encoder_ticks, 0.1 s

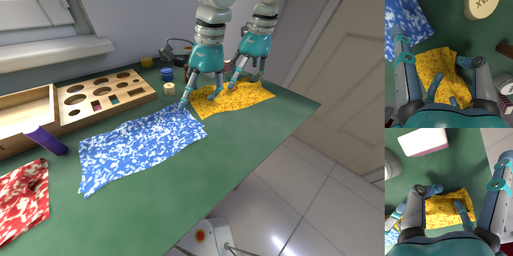R joints 77 47 -88 79 -90 66 4, 538 -235 798, 4 3 -100, -73 -69 -5, 35, tips 0 -24 123, 95 0 110, 0 24 123, -96 0 108. L joints 83 -2 -78 51 -104 81 112, 467 -85 799, 5 3 -100, 74 67 6, 36, tips 0 25 123, 90 0 114, 0 -25 123, -96 0 109. Torso joints 413. Base. Head -8 48. Camera 155 -11 1003, 66 -9 -74, -14 -99 0
2928,2584,1043,2949,1018,2803,2099,35,0,-24,123,95,0,110,0,24,123,-96,0,108,2987,2025,1161,2634,868,2968,3326,36,0,25,123,90,0,114,0,-25,123,-96,0,109,413,0,0,2048,1956,2593

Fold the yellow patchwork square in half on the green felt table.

2940,2587,1047,2951,1029,2822,2098,36,0,-25,123,97,0,108,0,25,123,-96,0,108,2989,2027,1162,2638,869,2970,3328,36,0,25,123,94,0,110,0,-24,123,-96,0,109,413,0,0,2048,1956,2593
